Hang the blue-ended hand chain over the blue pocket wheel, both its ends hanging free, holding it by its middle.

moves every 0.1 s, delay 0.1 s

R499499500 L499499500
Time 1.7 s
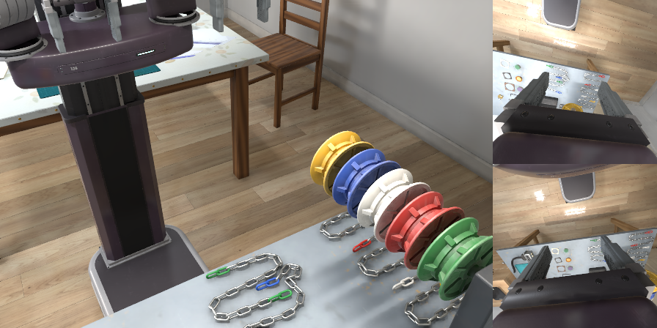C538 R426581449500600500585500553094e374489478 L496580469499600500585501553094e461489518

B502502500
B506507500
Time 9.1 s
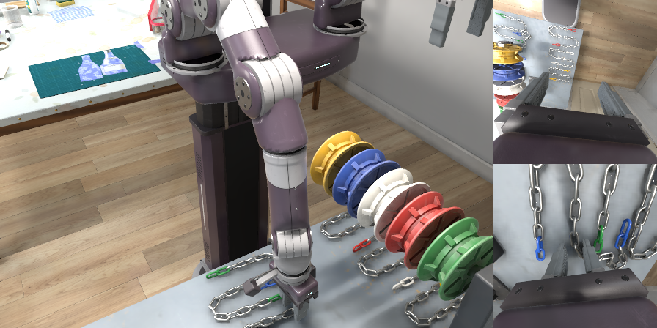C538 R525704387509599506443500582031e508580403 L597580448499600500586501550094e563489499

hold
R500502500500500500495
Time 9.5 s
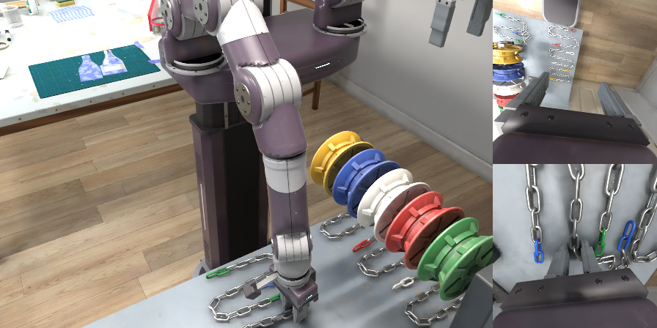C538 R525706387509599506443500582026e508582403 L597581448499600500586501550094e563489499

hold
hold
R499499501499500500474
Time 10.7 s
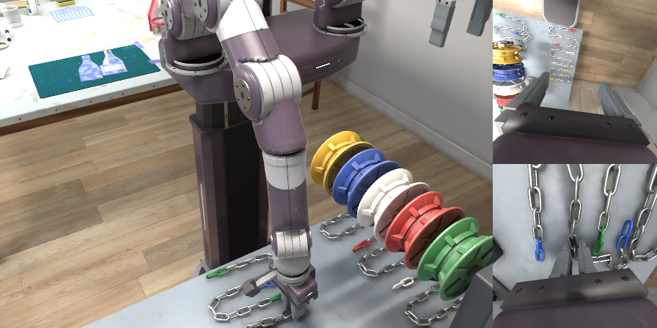C538 R524704387509599505443501582017e508581403 L597581448499600500586501550094e563489499

R494477503
R493472503501501501500
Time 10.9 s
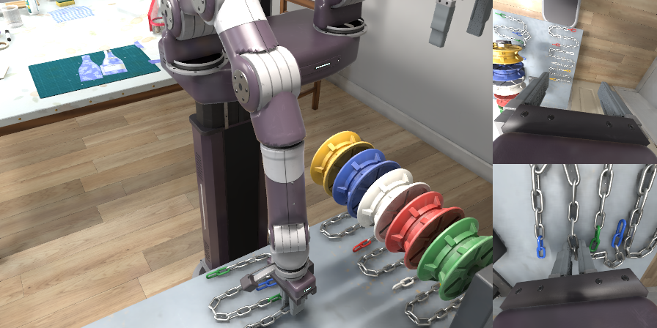C538 R523700388509599505443501582017e507577403 L597581448499600500586501550094e563489499

R492466504
R490461505
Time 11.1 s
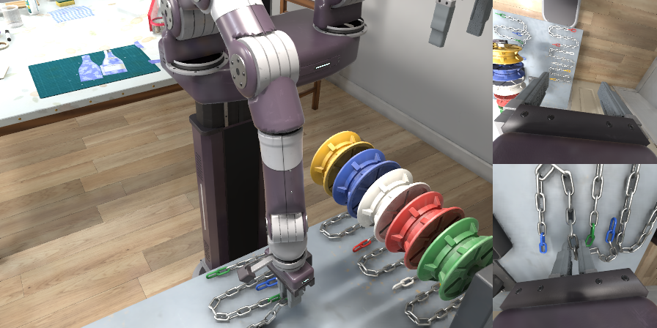C538 R522694388508600505444500583017e506571403 L597581448499600500586501550094e563489499

R489456505
R489452506
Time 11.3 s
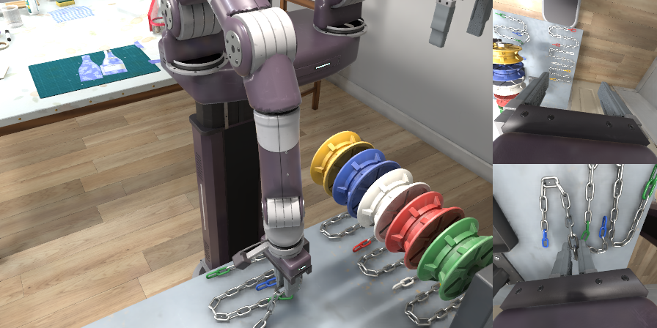C538 R520685389508600505444500583017e505563404 L597581448499600500586501550094e563489499

R489451507
R489451506
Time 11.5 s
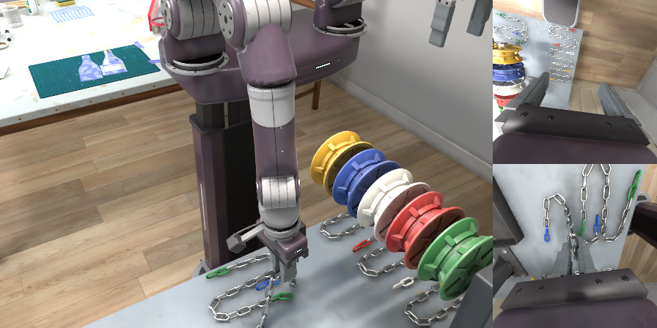C538 R518674390508600505444501583017e503553406 L597581448499600500586501550094e563489499

R491454506e492458507 Le500500500
R493457505
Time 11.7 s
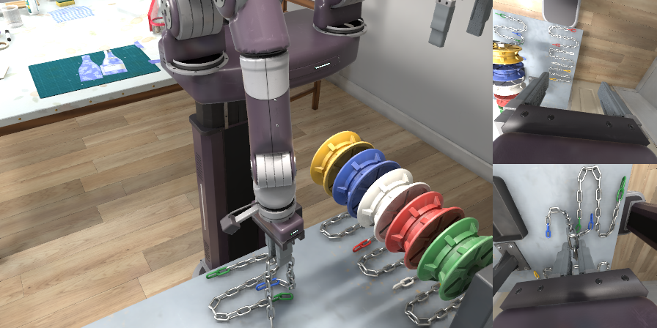C538 R515664391509600505444501583017e500543408 L597580448499600500586501550094e563489499

R494461505
R495465504
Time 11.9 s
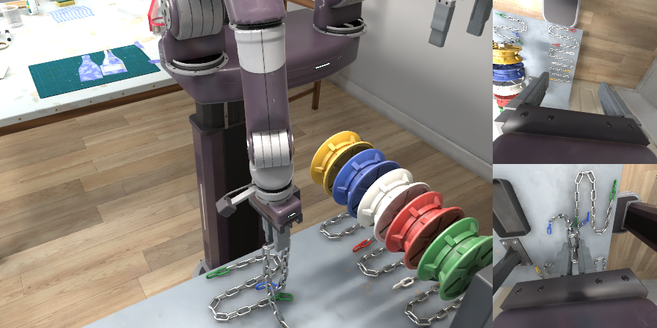C538 R514655391508600505444500583017e499534410 L597581448499600500586501550094e563489499

R496468503
R498470502
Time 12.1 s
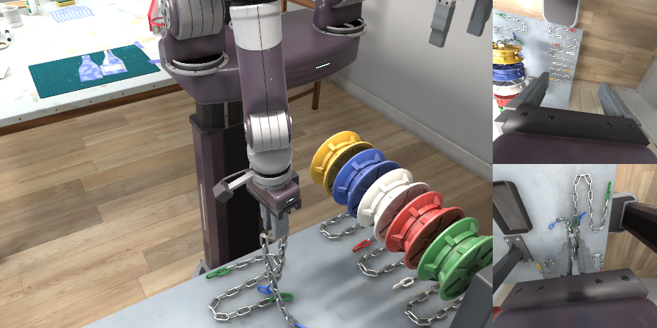C538 R513648392508600505444500583017e497528413 L597581448499600500586501550094e563489499

R499473502
R499475501
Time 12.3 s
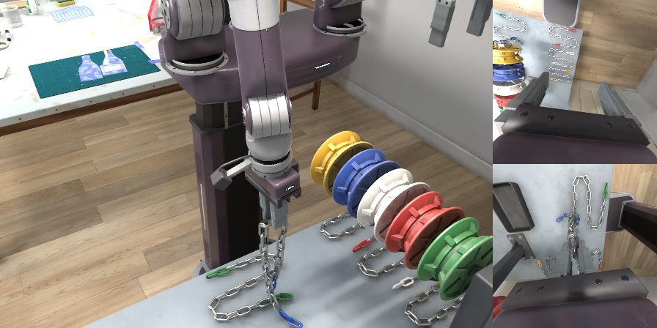C538 R513642392508600505444500583017e495523416 L597580448499600500586501550094e563489499

R500475500499500500500
R501473500499500499500
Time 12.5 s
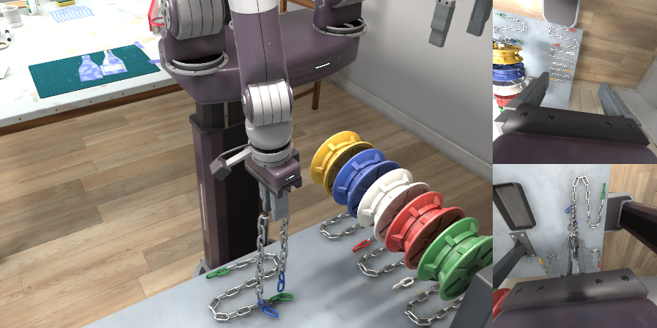C538 R513637392508600505444500583017e494519419 L597581448499600500586501550094e563489499

R503469498498500498500
R503466498497501498500
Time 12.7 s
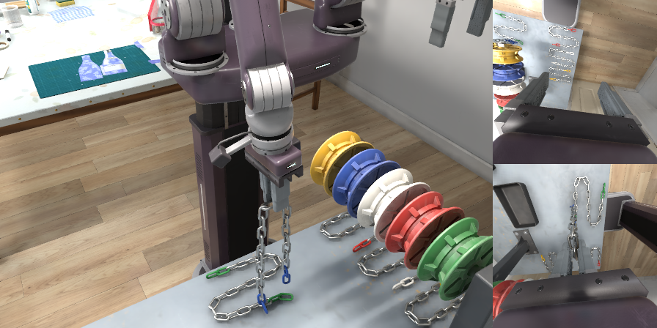C538 R513631392509599504444502583017e493515422 L597581448499600500586501550094e563489499

R503463497496501498500
R504461496495501497500
